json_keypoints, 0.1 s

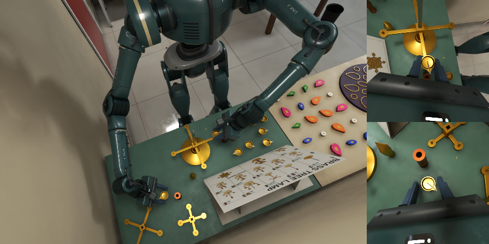R 540 -385 27, 26 48 -84, 88 -48 0, 47. L 405 -80 119, -20 -51 -84, -93 37 0, 30. Base. Camera 691 -263 913, -45 8 -89, 36 93 -9
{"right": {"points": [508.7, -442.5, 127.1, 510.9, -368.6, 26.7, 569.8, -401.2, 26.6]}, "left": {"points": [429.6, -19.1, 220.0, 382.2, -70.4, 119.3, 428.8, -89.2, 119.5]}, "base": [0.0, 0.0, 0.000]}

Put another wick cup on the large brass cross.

{"right": {"points": [509.8, -441.6, 125.1, 529.4, -377.3, 24.7, 553.3, -390.5, 24.6]}, "left": {"points": [429.5, -19.0, 212.0, 396.2, -76.1, 111.4, 414.7, -83.6, 111.5]}}
